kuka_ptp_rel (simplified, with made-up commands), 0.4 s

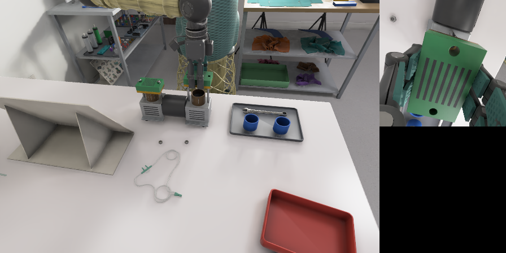R joints 112 22 81 90 110 89 -20, 759 41 191, 0 0 -100, -100 8 0, 58. Torso joints 434. Base. Camera 1398 124 603, -69 -14 -71, -14 99 -5

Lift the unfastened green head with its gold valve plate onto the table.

PTP_REL {A1 -2.43, A2 -7.82, A3 0.49, A4 -16.03, A5 -1.10, A6 2.27, A7 -7.60}
GRIP(47.8)
